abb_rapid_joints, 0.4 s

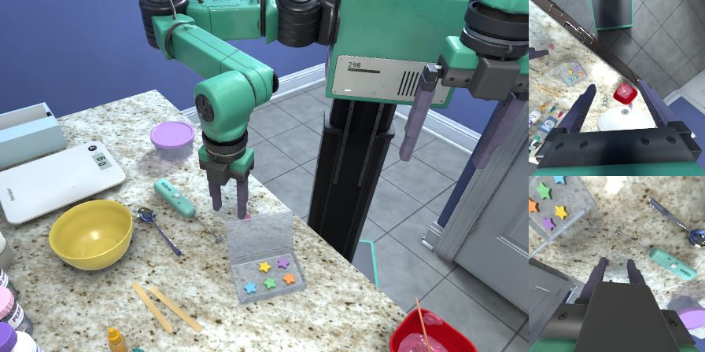R joints 71 85 -75 134 88 -89 64, 362 -285 42, -5 1 -100, -26 -97 0, 38. L joints 121 18 -88 89 119 -101 74, 436 5 261, 0 0 -100, 0 100 0, 80. Torso joints 788. Camera 831 -185 539, -75 -6 -66, -12 99 4
T_ROB_R: MoveAbsJ [70.6,84.5,-75.1,133.7,88.1,-89.5,63.8], vmax, fine, tool0;
T_ROB_R: g_MoveTo 38.4;
T_ROB_L: MoveAbsJ [120.7,18.5,-88.1,89.4,119.4,-101.3,74.4], vmax, fine, tool0;
T_ROB_L: g_MoveTo 80.0;
Set_torso [788.3];

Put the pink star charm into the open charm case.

T_ROB_R: MoveAbsJ [67.8,80.2,-76.7,134.8,86.0,-88.5,68.1], vmax, fine, tool0;
T_ROB_L: MoveAbsJ [120.8,18.4,-88.1,89.4,119.5,-101.3,74.5], vmax, fine, tool0;
